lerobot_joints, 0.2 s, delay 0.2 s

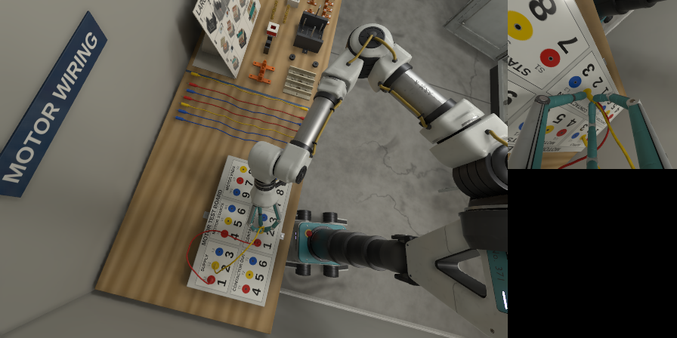R joints 79 56 -96 121 102 -52 -47, 446 -60 72, -12 59 -80, -16 78 60, 12, tips 0 -20 200, 7 4 198, -7 4 197. Torso joints 427. Base. Camera 565 -60 847, -10 -25 -96, -99 -7 12
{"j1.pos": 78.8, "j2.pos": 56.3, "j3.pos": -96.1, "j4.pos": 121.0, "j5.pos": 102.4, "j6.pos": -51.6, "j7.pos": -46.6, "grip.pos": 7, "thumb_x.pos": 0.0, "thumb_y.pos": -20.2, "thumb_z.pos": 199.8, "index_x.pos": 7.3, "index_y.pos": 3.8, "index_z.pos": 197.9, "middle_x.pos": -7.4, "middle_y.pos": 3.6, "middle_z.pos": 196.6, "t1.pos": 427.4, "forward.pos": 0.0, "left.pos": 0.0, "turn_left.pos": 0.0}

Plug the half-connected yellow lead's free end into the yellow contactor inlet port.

{"j1.pos": 78.9, "j2.pos": 56.2, "j3.pos": -96.1, "j4.pos": 121.1, "j5.pos": 102.2, "j6.pos": -51.6, "j7.pos": -46.5, "grip.pos": 0, "thumb_x.pos": 0.0, "thumb_y.pos": -20.3, "thumb_z.pos": 199.7, "index_x.pos": -3.8, "index_y.pos": -1.7, "index_z.pos": 194.1, "middle_x.pos": 3.6, "middle_y.pos": 0.3, "middle_z.pos": 193.3, "t1.pos": 427.5, "forward.pos": 0.0, "left.pos": 0.1, "turn_left.pos": 0.0}
